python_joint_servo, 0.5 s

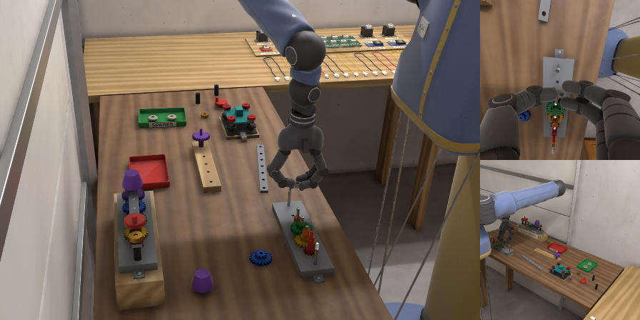R joints 98 10 -110 125 -71 -4 23, 496 77 103, 1 0 -100, -100 -1 -1, 5, tips 0 -16 159, 15 12 160, -15 11 160. Torso joints 795. Base. Camera 884 1310 915, -17 -85 -50, -98 18 2
arm.servo_j([1.713, 0.177, -1.915, 2.187, -1.235, -0.076, 0.395])
arm.gripper.move(0.005)
arm.move_thumb(0.000, -0.016, 0.159)
arm.move_index(0.015, 0.012, 0.160)
arm.move_middle(-0.015, 0.011, 0.160)
torso.move(0.795)
base.move(0.000, 0.000, 0.000)

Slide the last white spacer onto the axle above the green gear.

arm.servo_j([1.680, 0.032, -1.899, 2.036, -1.232, -0.062, 0.400])
arm.gripper.move(0.004)
torso.move(0.796)
